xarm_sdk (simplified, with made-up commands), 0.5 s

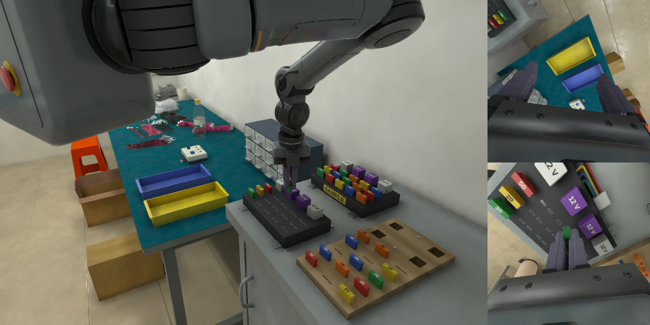R 438 -194 110, 0 0 -100, 64 -77 0, 9. L 320 184 415, 0 0 -100, -42 91 0, 94. Base. Camera -226 -577 550, 69 57 -44, 62 -78 -3
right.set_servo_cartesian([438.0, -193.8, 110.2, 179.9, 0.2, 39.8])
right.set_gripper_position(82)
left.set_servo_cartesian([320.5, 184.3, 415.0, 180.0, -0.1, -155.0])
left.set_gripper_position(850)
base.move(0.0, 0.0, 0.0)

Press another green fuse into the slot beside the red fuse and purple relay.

right.set_servo_cartesian([445.8, -143.3, 79.2, 179.9, -0.1, 64.7])
right.set_gripper_position(1)
left.set_servo_cartesian([320.3, 184.4, 415.3, 180.1, 0.0, -154.9])
base.move(-0.1, 0.1, 0.0)
